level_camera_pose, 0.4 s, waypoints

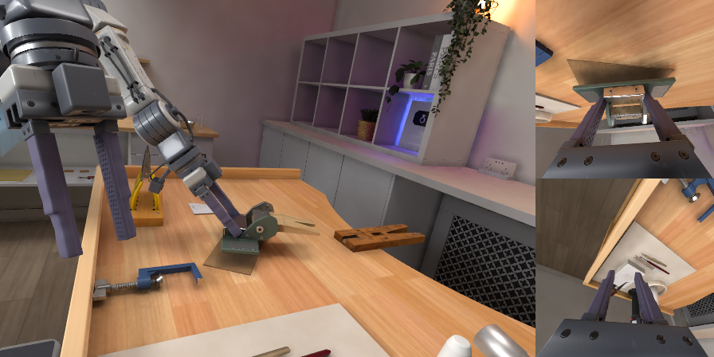R -129 139 245, 34 91 -24, 57 0 82, 36. L -31 267 587, 66 74 6, -10 0 100, 66. Camera 321, 4 27 96, 99 -14 0
R468535311534591476557500582036 L492567397566574506490500600066

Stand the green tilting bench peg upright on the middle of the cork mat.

L492569397567574506490500600056
